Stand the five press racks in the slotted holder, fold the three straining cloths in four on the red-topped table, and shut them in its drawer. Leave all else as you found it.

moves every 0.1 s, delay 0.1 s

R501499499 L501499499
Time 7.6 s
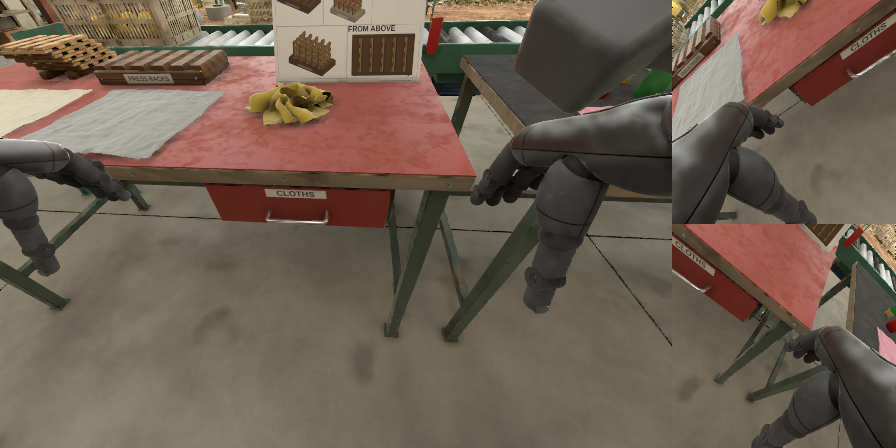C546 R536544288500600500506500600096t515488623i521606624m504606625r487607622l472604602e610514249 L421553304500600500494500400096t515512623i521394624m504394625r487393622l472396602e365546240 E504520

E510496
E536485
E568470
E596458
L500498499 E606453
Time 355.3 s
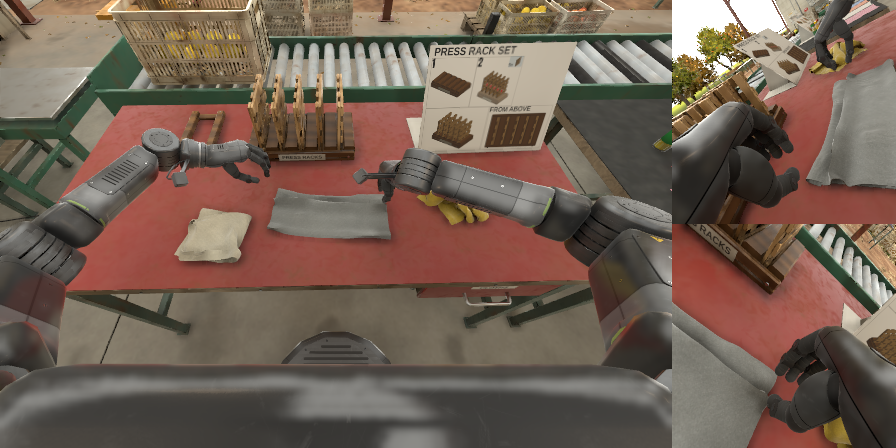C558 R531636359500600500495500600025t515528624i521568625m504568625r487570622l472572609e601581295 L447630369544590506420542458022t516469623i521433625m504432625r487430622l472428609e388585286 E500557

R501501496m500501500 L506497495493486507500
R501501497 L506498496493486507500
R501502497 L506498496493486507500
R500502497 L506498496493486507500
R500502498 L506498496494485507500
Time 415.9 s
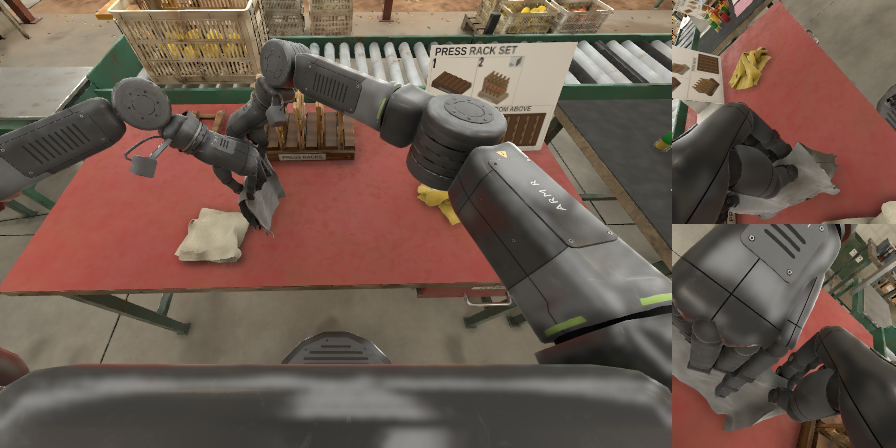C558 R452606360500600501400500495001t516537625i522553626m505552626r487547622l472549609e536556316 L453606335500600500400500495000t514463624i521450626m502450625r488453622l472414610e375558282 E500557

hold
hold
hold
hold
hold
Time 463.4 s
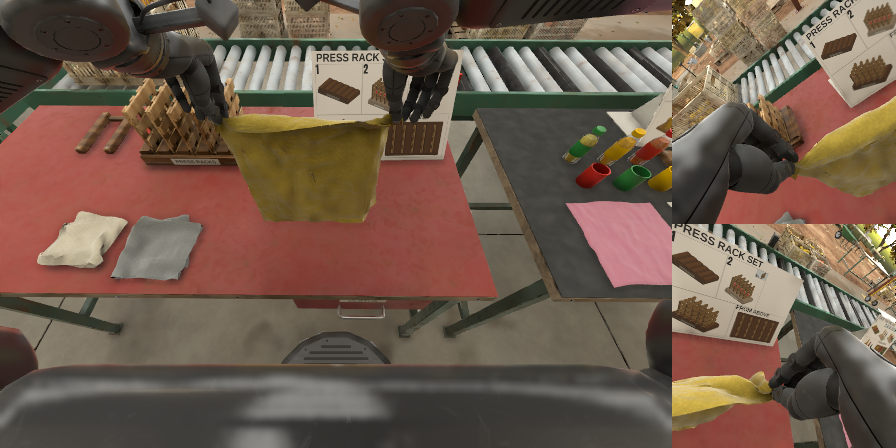C558 R522561339504600507548491587000t513541624i522549625m504549626r488547622l472549609e586507300 L453561338500600509502509400000t513457624i522449626m502450626r488453622l472451609e382544292 E500557

hold
hold
hold
R501500505 L500500505
R501502511 L500501512501500500500
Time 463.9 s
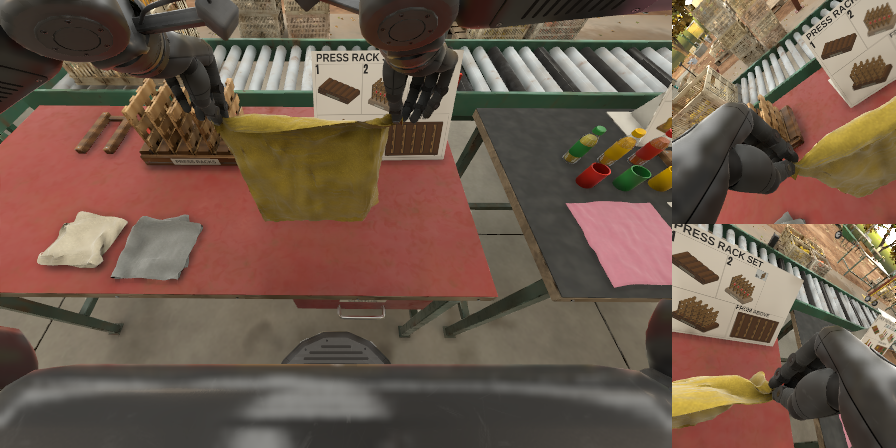C558 R522561340504600507548491587000t513541624i522549625m504549626r488547622l472549609e586507300 L453561338500600509502509400000t513457624i522449626m502450626r488453622l472451609e382544292 E500557

R501503519501499499500 L500503520
R500504525 L500504525501500500500
R500504528 L500504528501500500500
R500505527501500500500 L500504528
R500504527502500500500e493504506 L501504527502500500500e505501507
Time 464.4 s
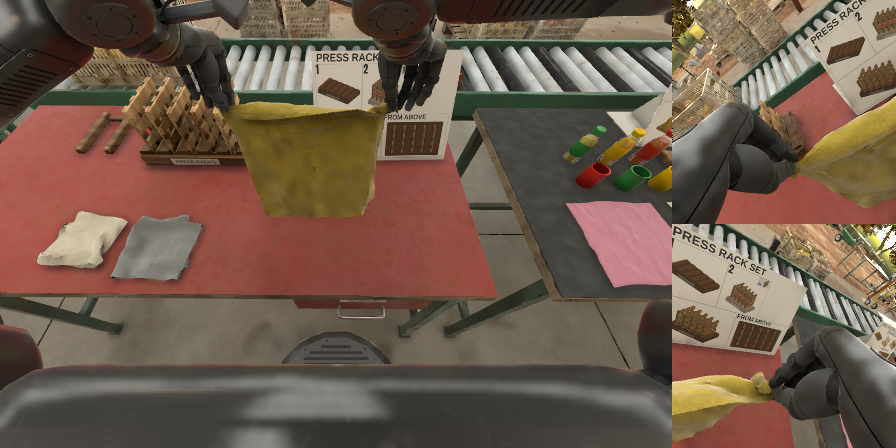C558 R522563351505600508548491587000t513541624i522549625m504549626r488547622l472549609e584510303 L453563350500600510502510400000t513457624i522449626m502450626r488453622l472451609e384546294 E500557

R501504527 L501504527
R501503527502500500500 L500503527
R500505527 L500505527501500500500
R500505527501500499500 L500504528502500500500
R500504527 L500504528
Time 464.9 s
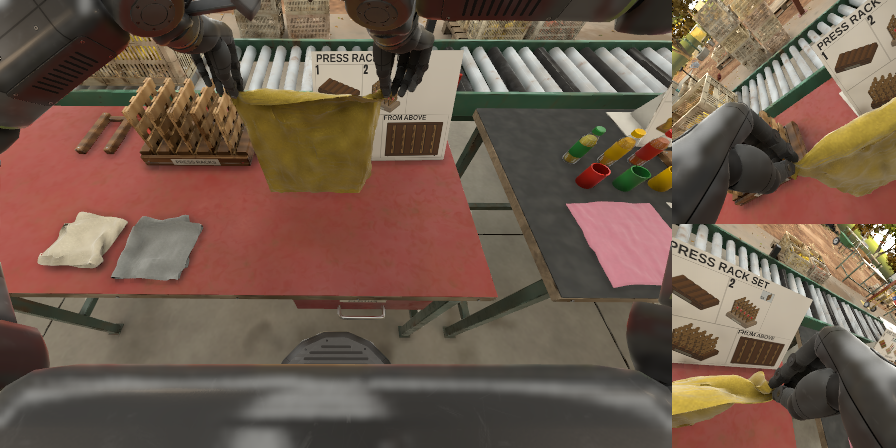C558 R522566366506599510548489587000t513541624i522549625m504549626r488547622l472549609e580514306 L453566365500599511502511401000t513457624i522449626m502450626r488453622l472451609e388548298 E500557

R500504527502500500500e489505506 L500504527
R501504527502500500500 L500504527502500500500
R501504526 L501503527
R501504526501500499500 L500504527
R500503521 L500503521
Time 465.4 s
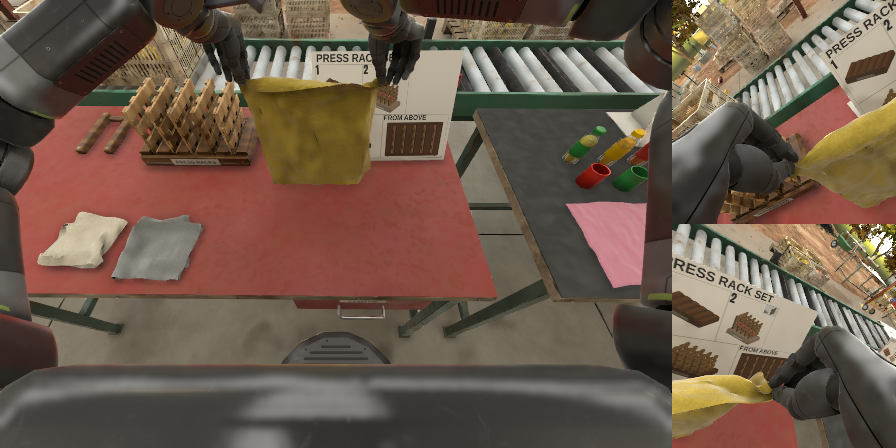C558 R522569380507599511548487587000t513541624i522549625m504549626r488547622l472549609e574517309 L453569380500599513502513401000t513457624i522449626m502450626r488453622l472451609e393549302 E500557

R500502515502500500500 L500502516
R501500507
L501498501
L501498498501500501500
hold
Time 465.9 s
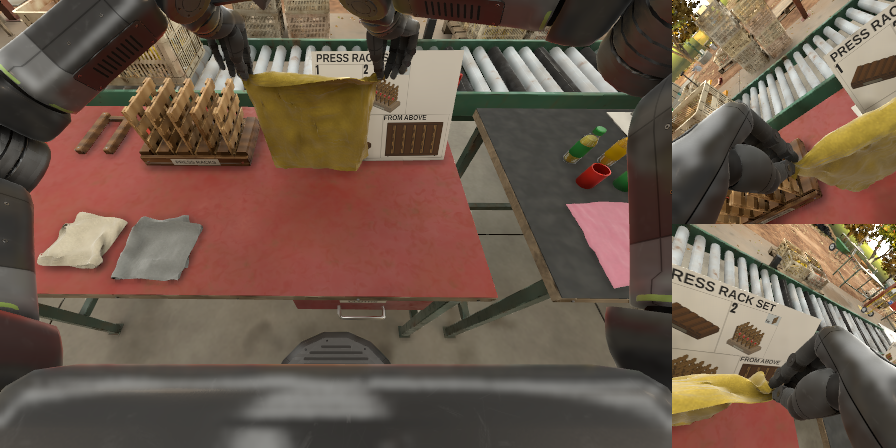C558 R522570386507599513548486587000t513541624i522549625m504549626r488547622l472549609e571520311 L452570386500599513502513401000t513457624i522449626m502450626r488453622l472451609e396550304 E500557

R501499499 L501499499501500500500
hold
hold
hold
hold
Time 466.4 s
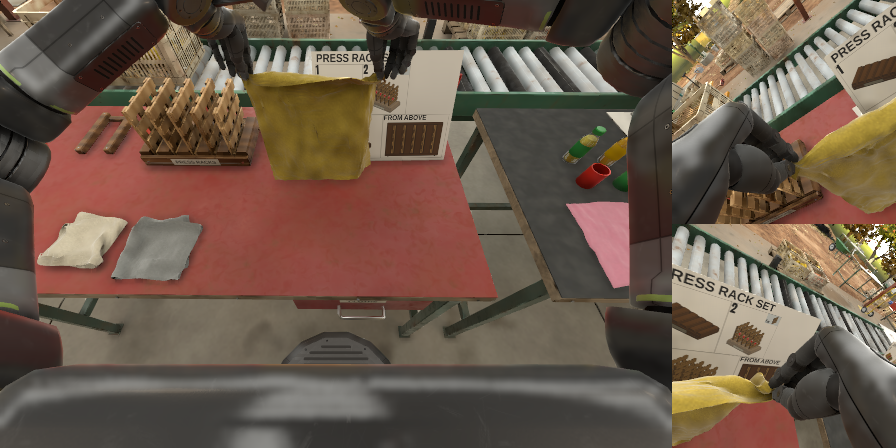C558 R522570386507599513548486587000t513541624i522549625m504549626r488547622l472549609e571520311 L452570386500599514502514401000t513457624i522449626m502450626r488453622l472451609e396550304 E500557

hold
hold
L501498499
hold
hold
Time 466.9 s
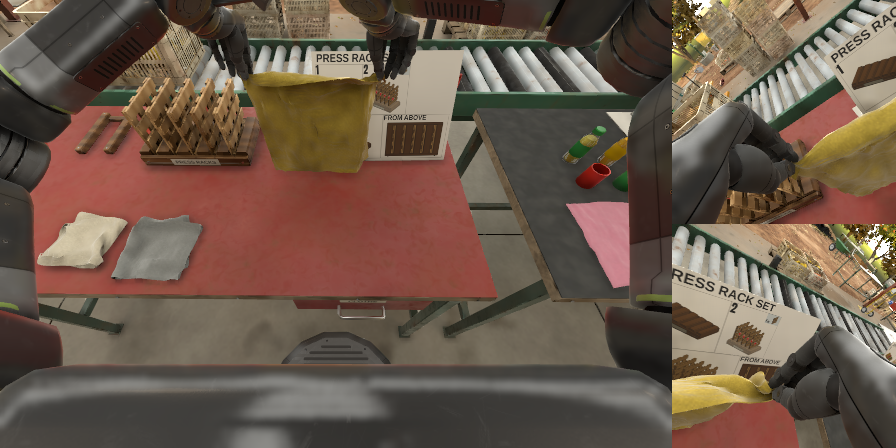C558 R522570386507599513548486587000t513541624i522549625m504549626r488547622l472549609e571520311 L452570386500599514502514401000t513457624i522449626m502450626r488453622l472451609e396550304 E500557

hold
hold
hold
hold
hold
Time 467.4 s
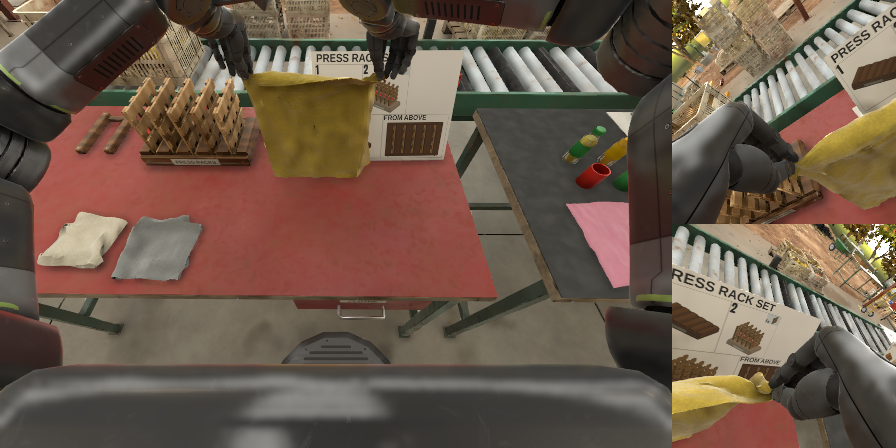C558 R522570386507599513548486587000t513541624i522549625m504549626r488547622l472549609e571520311 L452570386500599514502514401000t513457624i522449626m502450626r488453622l472451609e396550304 E500557

hold
R501502494499500501500 L501502494499500500500
R502505489498500502500 L501505490498500500500e497499498
R503509484498500504500 L501510485497500500500
R502512481498499505500 L501512482497500500500
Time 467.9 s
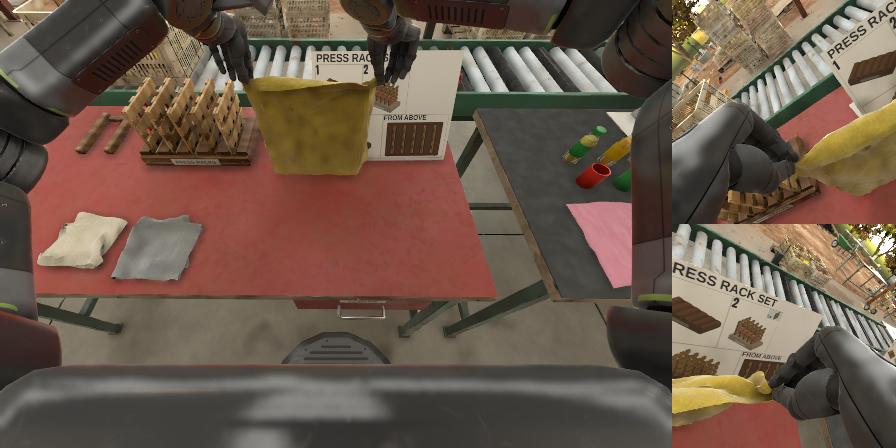C558 R522572383505599511548488587000t513541624i522549625m504549626r488547622l472549609e572520311 L453572383500599512502512401000t513457624i522449626m502450626r488453622l472451609e396550304 E500557

R502515479497499504500e513503497 L501515479497500500500
R502516479497500503500 L501516479497499500500
R502516479 L500516480497499500500
R501516480498500500500 L501515481497500500500
R501517480497500500500 L501517480
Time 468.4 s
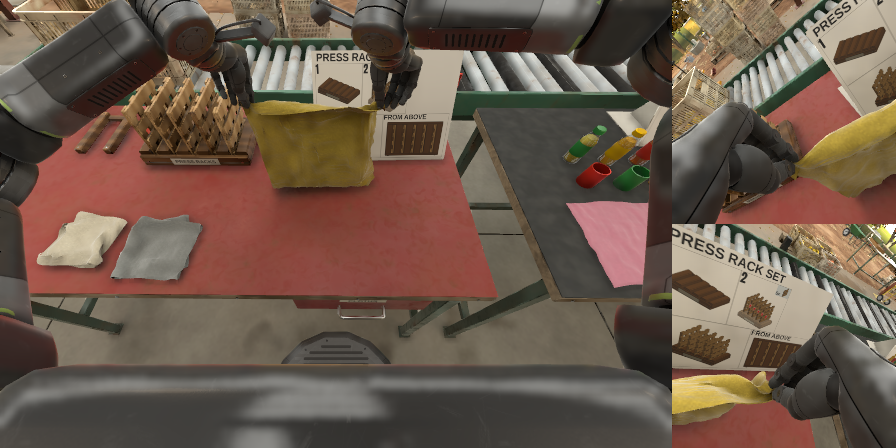C558 R522580373500600507548494587000t513541624i522549625m504549626r488547622l472549609e579522310 L453579373500600507502507400000t513457624i522449626m502450626r488453622l472451609e391553301 E500557

R501516481497500500500 L501517480498500500500
R501516480498500500500 L501517480498500500500
R502517480498500500500 L501516480498500500500e493503493
R502517480498500500500 L501517480497500500500
R501517481497500500500 L501516481
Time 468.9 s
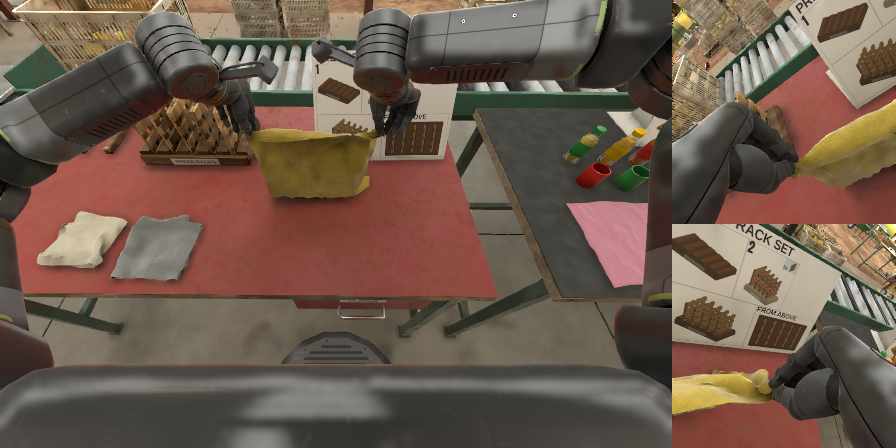C558 R522589364500600503548497588000t513541624i522549625m504549626r488547622l472549609e582525310 L453589364500600504502504400000t513457624i522449626m502450626r488453622l472451609e387557297 E500557

R501517481e501505501 L501517481498500500500
R501518481498500500500e501505501 L501517481498500500500
R501517480498500500500e501505501 L501517481497500500500
R501517480497500500500 L501517480497500500500
R502516481497500500500 L501516480497500500500
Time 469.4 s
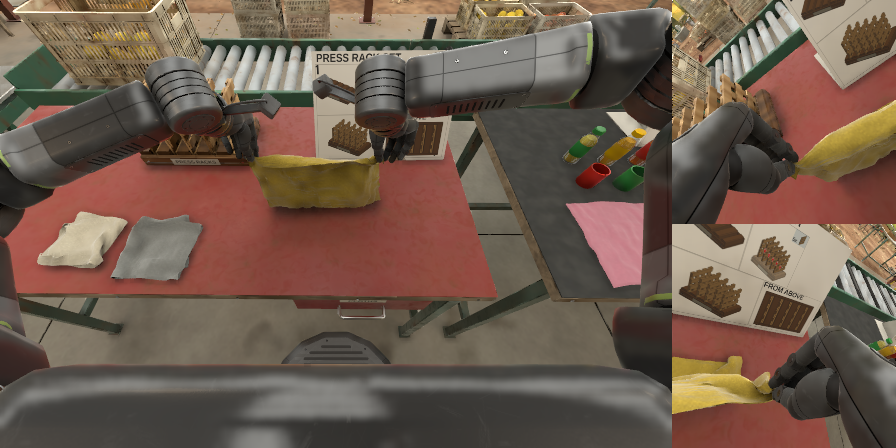C558 R522598354500600499549501587000t513541624i522549625m504550626r488547622l472549609e584528310 L453598354500600499502499400000t513457624i522449626m502450626r488453622l472451609e384560293 E500557

R502517481497500500500 L501517481497500500500
R502517481497499500500 L501517481
R501517481497499500500 L502517481498500500500
R501517481497500500500 L501517481497500500500
R501518480 L501517481497500500500
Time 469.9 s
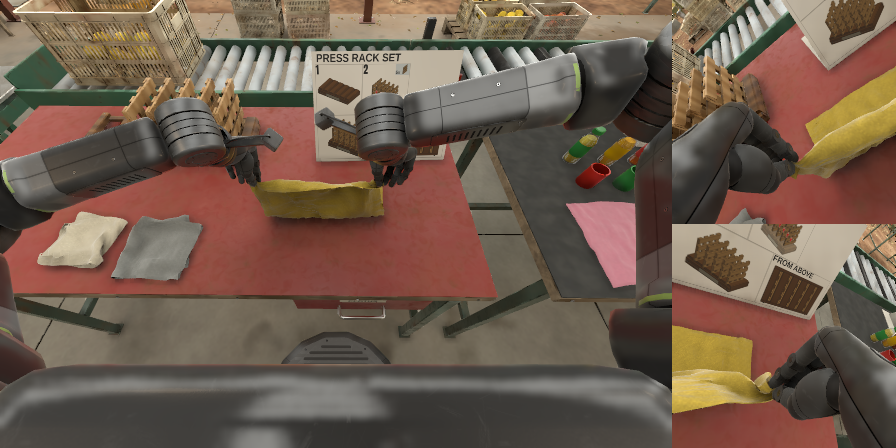C558 R523607345500600494548505588000t513541624i522549625m504550626r488547622l472549609e585532311 L453608345501600495502495400000t513457624i522449626m502450626r488453622l472451609e382564290 E500557

R501517481498500500500e497507502 L501517481497500500500
R501517481497500500500 L501517481497500500500
R501517481497500500500 L501516481
R502517480497500500500 L501516481498500500500
R502517480497500500500 L501517480497500500500
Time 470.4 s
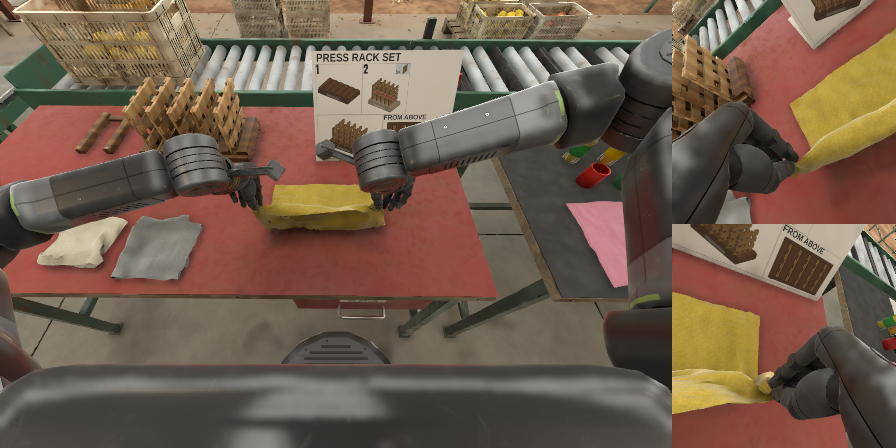C558 R523617335500599490548509587000t513541624i522549625m504550626r488547622l472549609e584537312 L454617335501600491502491400000t513457624i522449626m502450626r488453622l472451609e380568286 E500557

R502516481497500500500 L501517481497500501500
R501517481 L501517481497500500500
R501517481497500500500 L501516481497500500500
R501518480497500500500e495510502 L501517480497500500500e497504494
R501517480497500500500 L501517480497500500500
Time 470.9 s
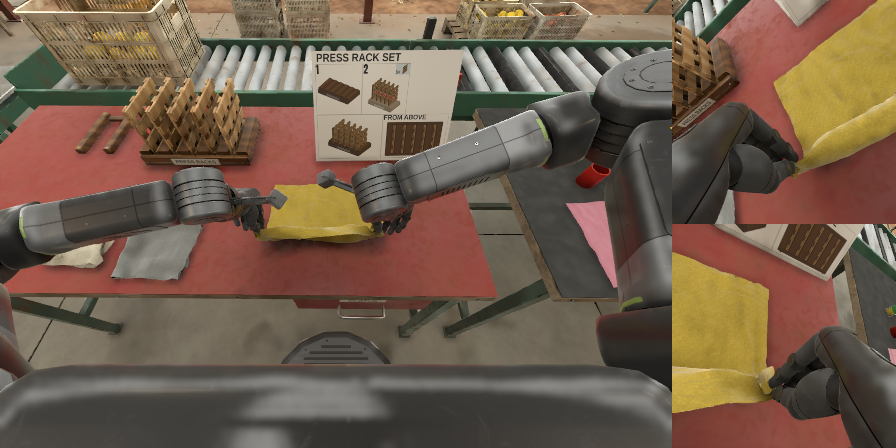C558 R523626325500599485548513586000t513541624i522549625m504550626r488547622l472549609e584543313 L454626325501599485502485401000t513457624i522449626m502450626r488453622l472451609e379572283 E500557

R501516480497500500500 L501517480497500500500
R501516480497500500500 L501516480497500500500
R501516480497500500500 L501515481497500500500
R501516480497500500500 L501515480497500500500
R502515478496500499500 L501515477496500500500
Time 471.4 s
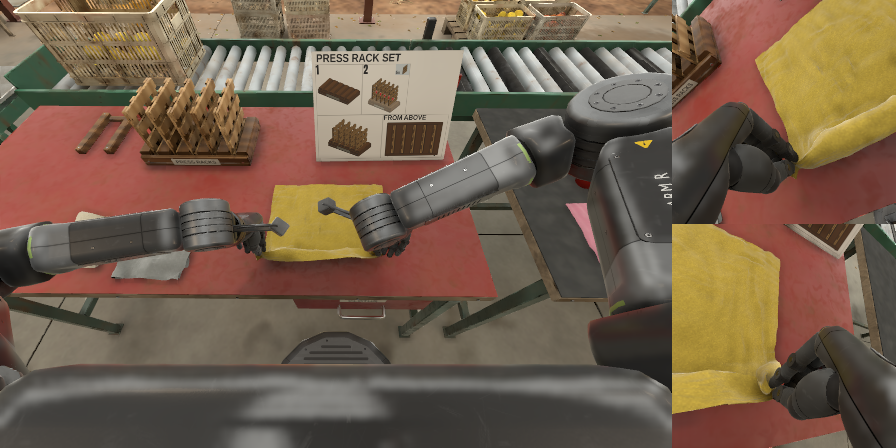C558 R523635315500598480548518586000t513541624i522549625m504550626r488547622l472549609e582550314 L454635316501598480502480402000t513457623i522448626m502450626r488453622l472451609e378575280 E500557

R502515476495500499500e496512501 L501515476495500500500
R501515480495500500500e496510501 L501515480495500500500t508459474
R501516486496499500500 L501516487496500500500
R501515495 L501515495
R501512502499500500500 L501512501m503514492
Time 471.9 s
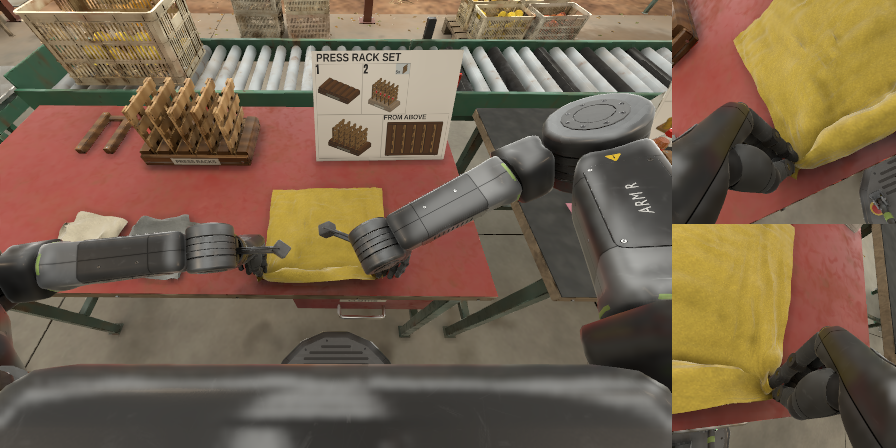C558 R524643306501596473548523585000t513541624i522549625m504550626r488547622l472549609e580556314 L454643306501596473502473404000t513456623i522448626m502450626r488453622l472451609e378579277 E500557

R501507503 L501507503
hold
R501500500 L500499500
hold
hold
hold
